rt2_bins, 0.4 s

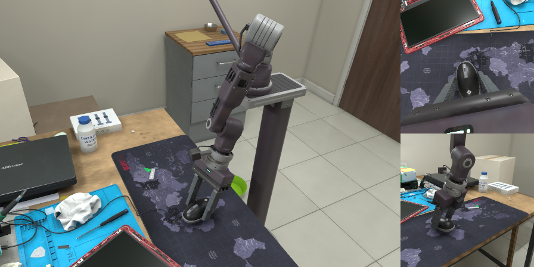R 449 252 783, 37 7 -93, 22 -98 1, 60. Camera 775 817 1483, -41 -72 -56, -88 47 4

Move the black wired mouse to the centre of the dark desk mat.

0 128 129 121 129 128 127 130
